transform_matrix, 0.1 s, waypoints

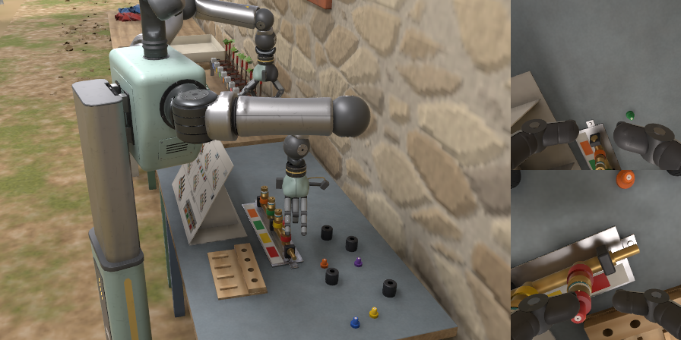R 387 -173 134, -2 -5 -100, -49 -87 6, 23, tips 0 -21 129, 23 102 130, 0 20 131, -23 103 129. L 557 340 310, 1 -1 -100, 81 -58 1, 24, tips 0 22 129, 23 -102 129, 0 -20 130, -23 -102 129. Base. Camera -346 -1374 1006, 40 80 -45, 89 -45 0
right matrix: 0.872 -0.488 -0.020 0.387 -0.489 -0.871 -0.053 -0.173 0.008 0.056 -0.998 0.134; gripper: 0.023; thumb: 0.000 -0.021 0.129; index: 0.023 0.102 0.130; middle: 0.000 0.020 0.131; ring: -0.023 0.103 0.129
left matrix: 0.582 0.813 0.008 0.557 0.813 -0.582 -0.007 0.340 -0.001 0.010 -1.000 0.310; gripper: 0.024; thumb: 0.000 0.022 0.129; index: 0.023 -0.102 0.129; middle: 0.000 -0.020 0.130; ring: -0.023 -0.102 0.129
base: 0.000 0.000 0.000

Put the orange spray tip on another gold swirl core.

right matrix: 0.756 -0.654 -0.028 0.404 -0.654 -0.755 -0.042 -0.208 0.006 0.050 -0.999 0.108; ring: -0.023 0.102 0.129
left matrix: 0.582 0.813 0.004 0.557 0.813 -0.582 -0.003 0.340 0.000 0.005 -1.000 0.309; thumb: 0.000 0.022 0.128
base: -0.001 0.000 0.000
